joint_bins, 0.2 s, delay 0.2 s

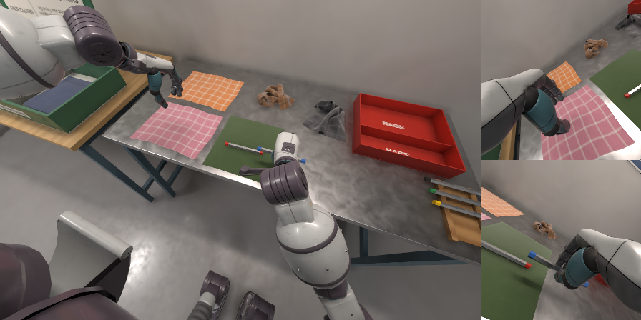R joints 37 13 -45 134 -23 -87 39, 571 38 84, 38 2 -92, 92 5 38, 9, tips 21 44 152, 29 73 155, 6 74 154. L joints 118 96 -95 127 65 -57 39, 567 466 192, -1 0 -100, -100 0 1, 50, tips 21 -23 153, 30 -93 155, 6 -93 154. Torso joints 443. Base. Head 24 57. Camera 197 28 584, 49 22 -84, 41 -91 0

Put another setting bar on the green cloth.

131 120 117 119 117 129 133 0 128 128 128 128 128 128 128 128 128 128 129 128 128 128 128 127 107 128 128 128 128 128 128 128 128 128 128 128 128 128 128 128
